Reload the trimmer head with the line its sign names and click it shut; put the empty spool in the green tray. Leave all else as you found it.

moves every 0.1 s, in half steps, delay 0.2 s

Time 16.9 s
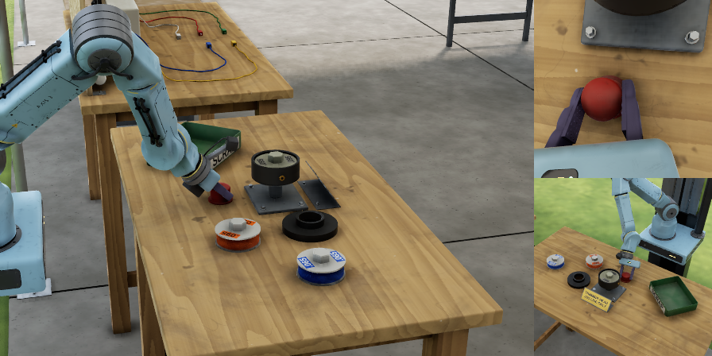C525 R482711683559573535552500414042e433607621

hold
R500494500500500500510
R501476497
R504454494
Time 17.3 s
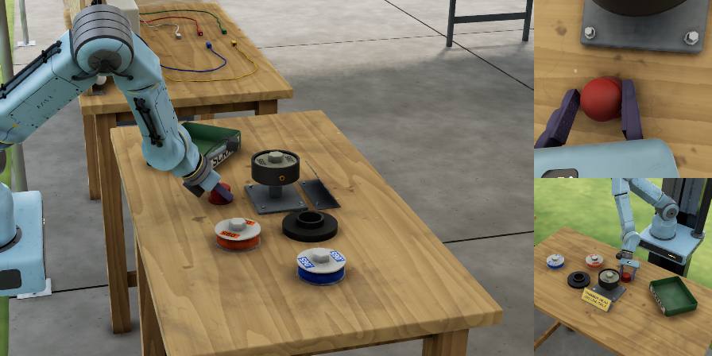C525 R482711683559573535552500414052e433607621

R510438493500506500500
R518430496500512500488
R538426499499516498500
R558424500499522498500
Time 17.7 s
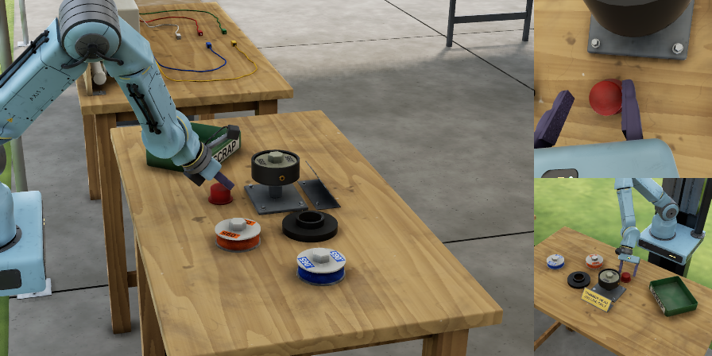C525 R483703681559573534550500413062e426600623

R572428500502524499500
R574436501502524499500
R567452500500520500500
R555466502499514498500
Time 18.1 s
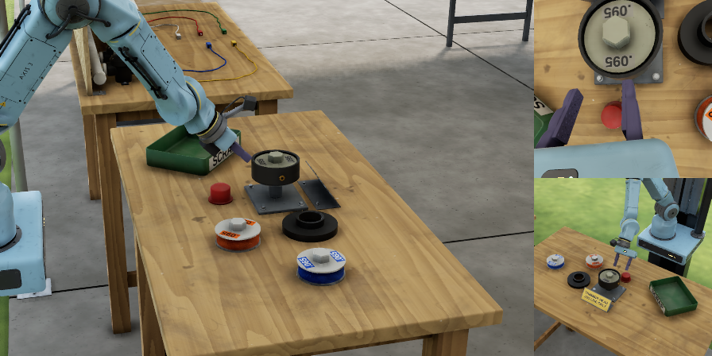C525 R494687681564572525536500407050e416589636

R533482499499508498500
hold
R500500500
hold
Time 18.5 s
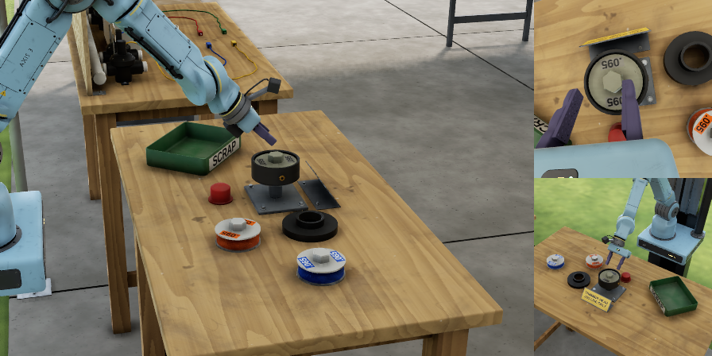C525 R506679681567572518526500403050e414588651

R501502502
R512516505
R522534509502502499500
R520544508
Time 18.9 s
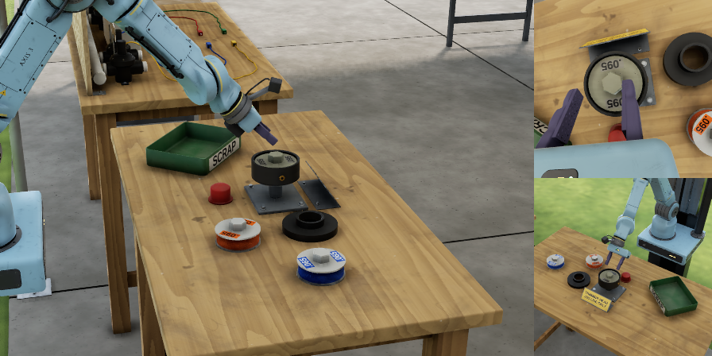C525 R506679681567572517526500403050e414588652

R510542506
R501532506
R499522507
R498510505
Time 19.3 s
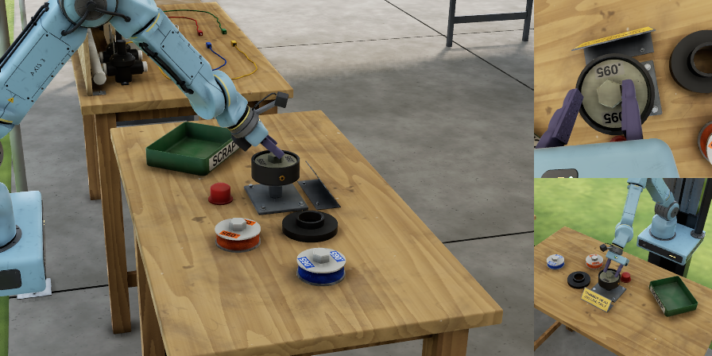C525 R510688683568572517525500403050e422593648

hold
hold
R500502500500500500460
R500502500500500500460
R500500500500500500460
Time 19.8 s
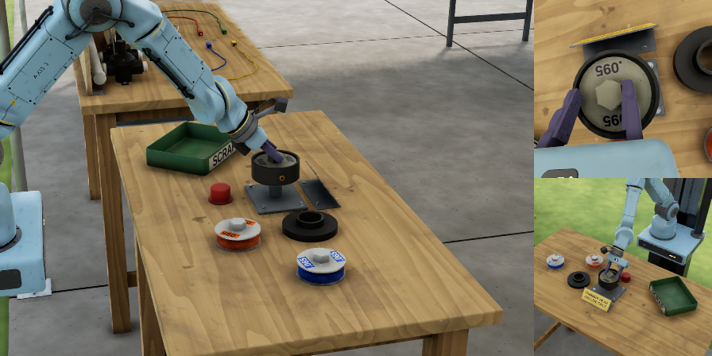C525 R509690684568572517525500403050e424595647

R500498500500500500461
hold
R500500500
R500498500
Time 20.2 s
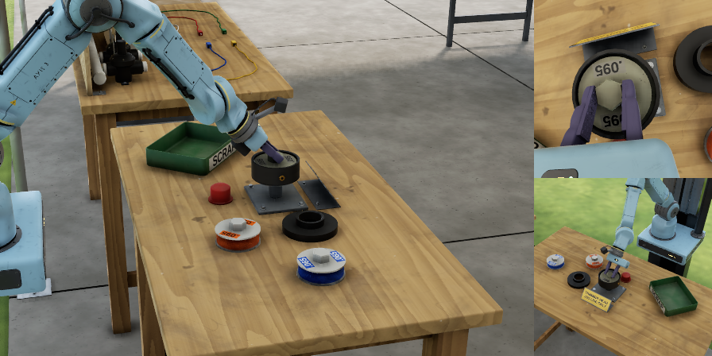C525 R509690684568572517525500403029e424595647

R500480500
R500456500
R495440507500496500500
R489436514498492501500
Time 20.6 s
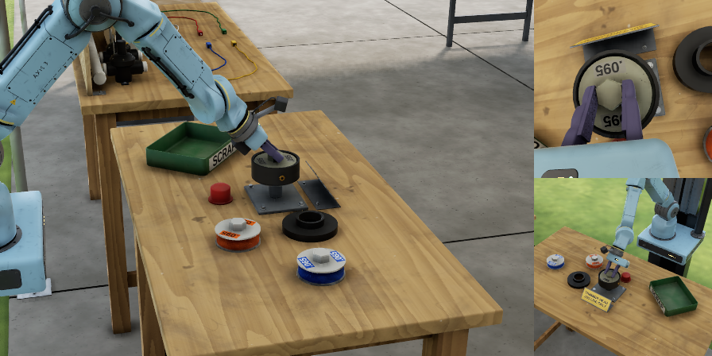C525 R510689684568572517525500403029e423594648

R469450540500484500500
R451468567500478500500
R440488577500474500500
R433500590500470500500
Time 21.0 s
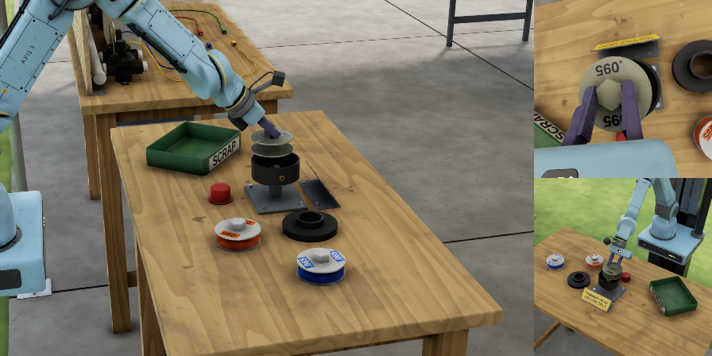C525 R506676688566572522531500405029e413587656

R431510586500470500500
R432514588500472500500
R434518587500472500500
R433520585500470500500
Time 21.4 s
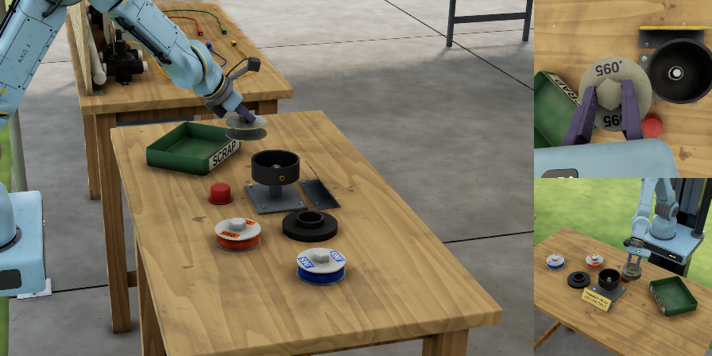C525 R492675706560572535550500414029e410585654

R433522585500470500500
R433524585501472502500
R433528585501470502500
R435534580500472500500
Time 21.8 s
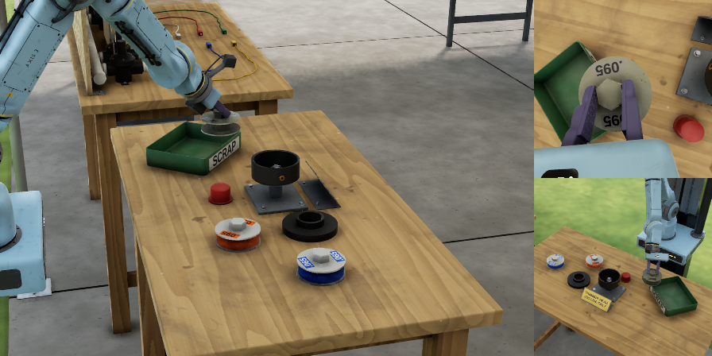C525 R478680725552572547568500426029e413587654

R448534566500476500500
R463530547500482500500
R479520526500488500500
hold
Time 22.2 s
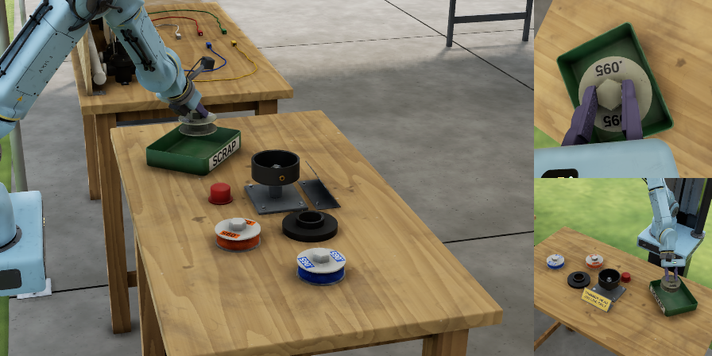C525 R464687742541572556581500442029e420593659

hold
hold
R500524500
R500548500
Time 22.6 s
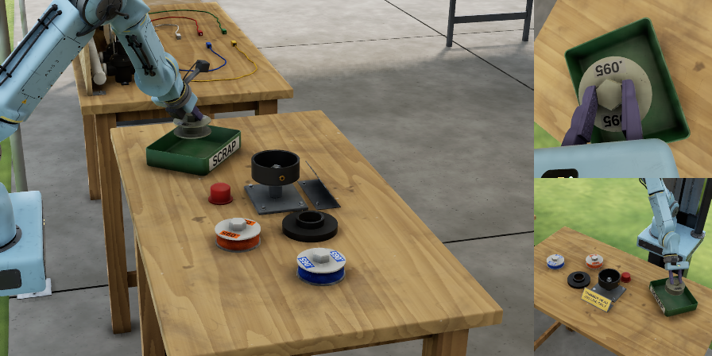C525 R462689745538572558584500446029e423595660

R502560499
R500554500
R500544500
R502532499
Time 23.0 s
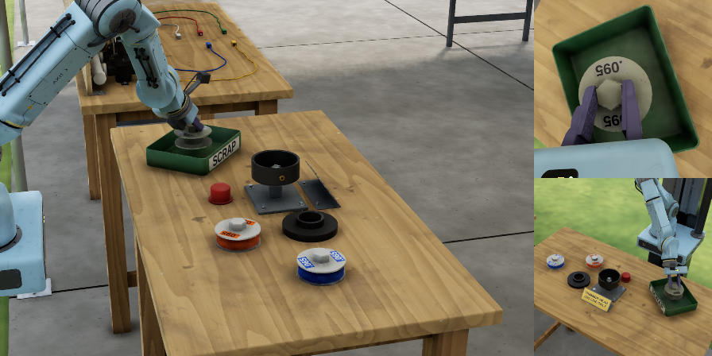C525 R462698745538572558584500446029e430602659

R499516498
hold
R500502500500500500500
hold
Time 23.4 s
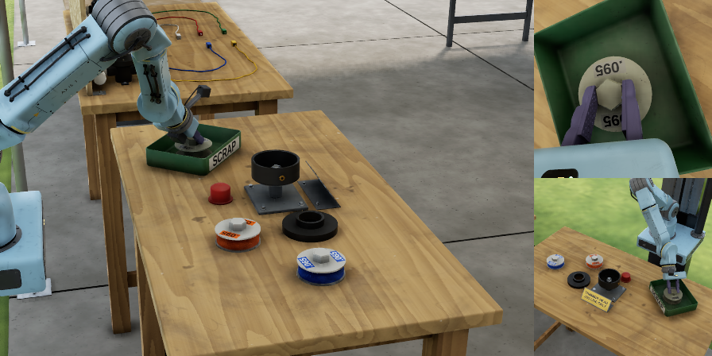C525 R462704745538572559584500446029e436608659

hold
R500500500
R500498500500500500510
hold
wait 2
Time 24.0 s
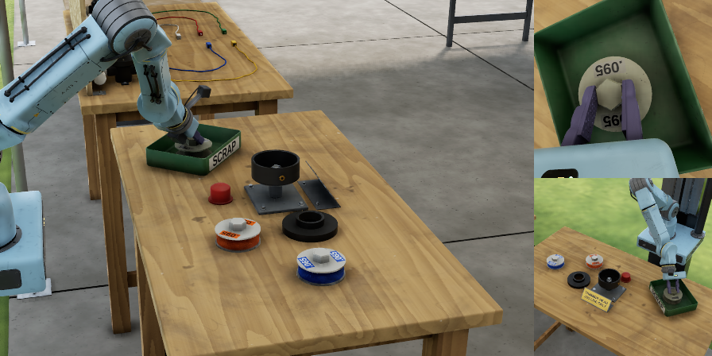C525 R462704745537572559584500446031e436608659

R500496500500500500511
R504476496
R510456488500504500500
R512450462500512500500
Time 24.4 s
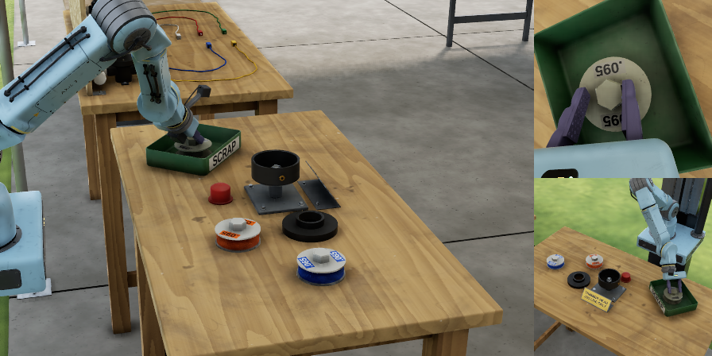C525 R462704745537572559584500446045e436608659

R516456434500518500500
R521464409500524500500
R522474397500526500500
R523482390498526501500
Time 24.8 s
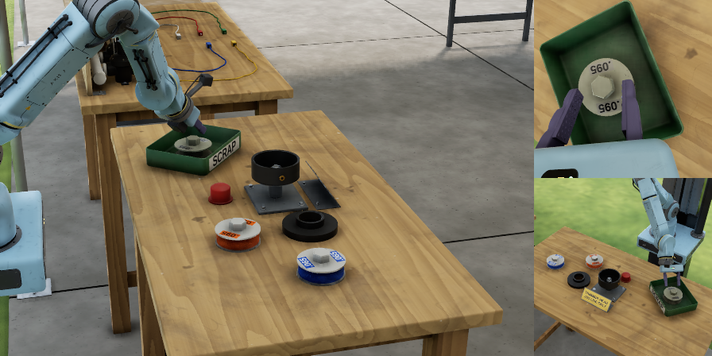C525 R464694737542572556580500439050e428599654

R525488389498528501500
R525490389500528500500
R524492387500526500500
R524494387500526500500
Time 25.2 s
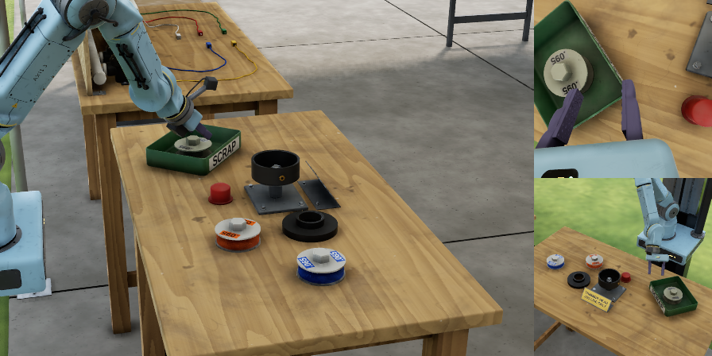C525 R469689714552572546566500425050e420592641

R523496390500528500500
R523498390498528501500
R524500387498526501500
R524500387500526500500
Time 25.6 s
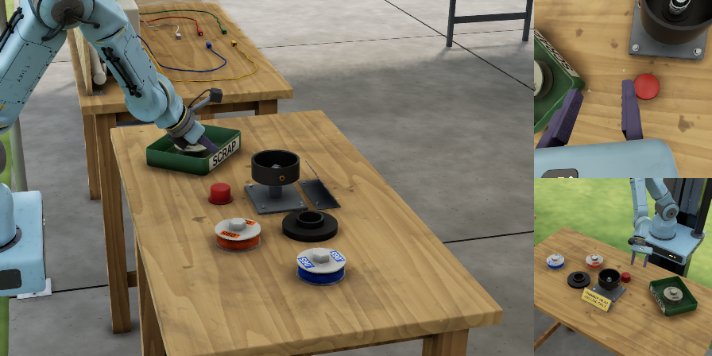C525 R475688689560572535549501413050e414589628

R524502387500528500500
R523504390498528501500
R523508390498526501500
R522512388500526500500
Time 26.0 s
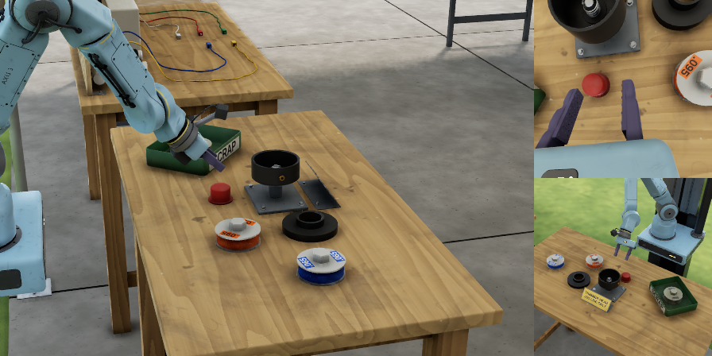C525 R480688665566572522531501405050e408588619

R521516391500526500500
R517520413500522500500
R512524438500518500500
R506516468
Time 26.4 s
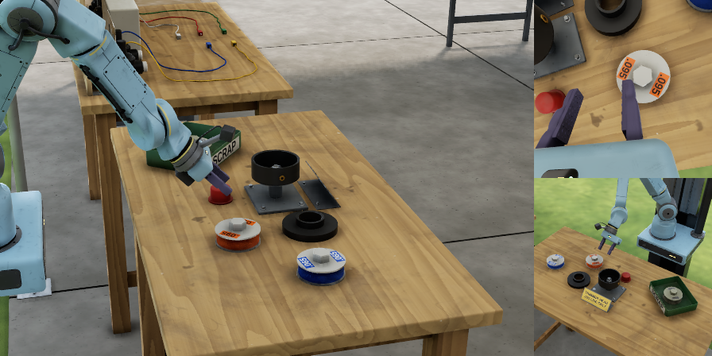C525 R484690641568573508511500401050e406589610

R502506490
hold
hold
R513518503500502500500
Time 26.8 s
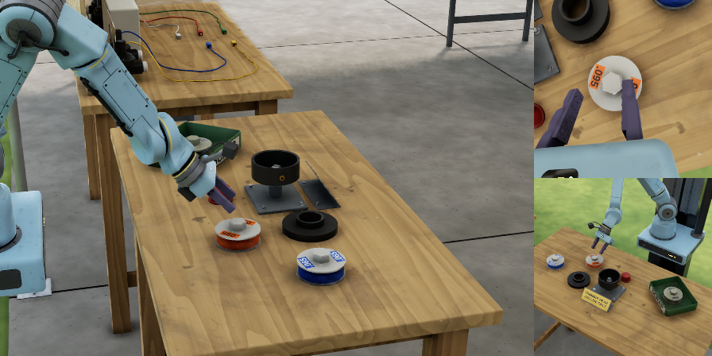C525 R486694633569573503504501400050e407592606

R525536505
R521546507
R507540505
R501530506
